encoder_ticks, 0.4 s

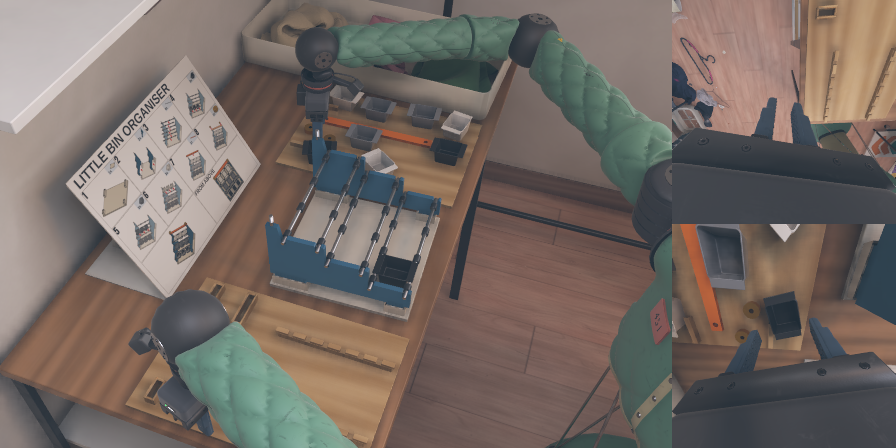R joints 86 79 -78 98 90 -98 23, 701 -639 94, 0 0 -100, 6 100 0, 68. L joints 120 32 -112 89 -66 86 13, 841 133 226, 0 1 -100, -62 -79 -1, 22. Torso joints 489. Camera 679 604 1105, -1 -69 -73, -100 2 0
3031,2941,1159,3164,3072,933,2311,68,3408,2417,777,3063,1298,3022,2197,22,489

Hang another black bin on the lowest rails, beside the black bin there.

3007,2945,1154,3169,3063,961,2312,68,3408,2417,777,3063,1298,3023,2197,22,489
